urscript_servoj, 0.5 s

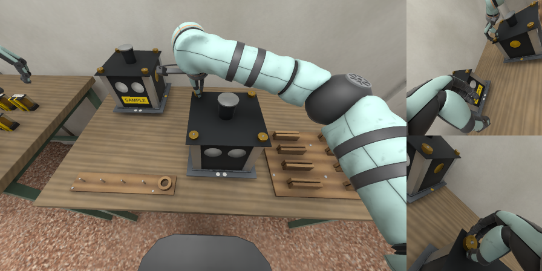R joints 99 25 -63 82 90 -115 118, 587 39 995, 0 0 -100, 99 -12 0, 14, tips 4 27 103, 19 52 105, 4 55 103. L joints 67 118 -41 101 154 -80 -3, 437 423 1123, 0 0 -100, -82 57 0, 34, tips 13 -16 104, 18 -63 105, 3 -63 105. Torso joints 190. Base. Head 2 42. Camera 175 5 1300, 60 2 -80, 3 -100 0
servoj([1.7343, 0.4448, -1.1003, 1.4346, 1.5725, -2.0134, 2.0542]) # right
rq_move(211) # right
set_thumb([0.004, 0.027, 0.103]) # right
set_index([0.019, 0.052, 0.105]) # right
set_middle([0.004, 0.055, 0.103]) # right
servoj([1.1632, 2.0667, -0.7173, 1.7627, 2.6947, -1.3929, -0.0518]) # left
rq_move(147) # left
set_thumb([0.013, -0.016, 0.104]) # left
set_index([0.018, -0.063, 0.105]) # left
set_middle([0.003, -0.063, 0.105]) # left
set_torso([0.190])
set_base([0.000, 0.000, 0.0000])
set_head([0.0327, 0.7297])

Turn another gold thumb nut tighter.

servoj([1.7325, 0.4469, -1.0916, 1.4293, 1.5759, -2.0043, 2.0193]) # right
rq_move(190) # right
set_thumb([0.004, 0.023, 0.103]) # right
set_index([0.020, 0.056, 0.105]) # right
set_middle([0.004, 0.058, 0.104]) # right
servoj([1.1631, 2.0685, -0.7190, 1.7628, 2.6963, -1.3916, -0.0546]) # left
rq_move(148) # left
set_thumb([0.014, -0.016, 0.104]) # left
set_base([0.000, 0.000, 0.0002])
set_head([0.0346, 0.7291])
